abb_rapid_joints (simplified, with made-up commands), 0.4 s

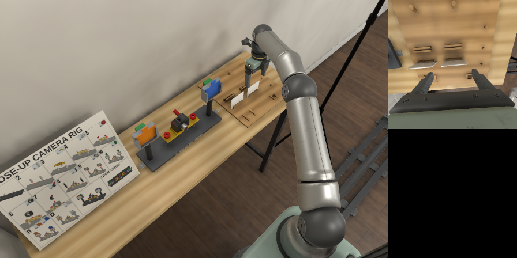R joints 39 64 7 43 -9 77 -32, 599 -420 115, -7 0 -100, -2 -100 0, 95. Torso joints 577. Base. Camera 88 425 1060, 42 -39 -82, -67 -74 1
MoveAbsJ [38.8,63.6,7.3,42.9,-9.0,77.4,-32.2], v10, fine, tool0;
g_MoveTo 94.8;
Set_torso [576.7];
Set_base [0.0,0.0,0.0];

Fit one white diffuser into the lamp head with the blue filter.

MoveAbsJ [39.1,65.4,7.1,41.4,-9.1,77.1,-32.6], v40, fine, tool0;
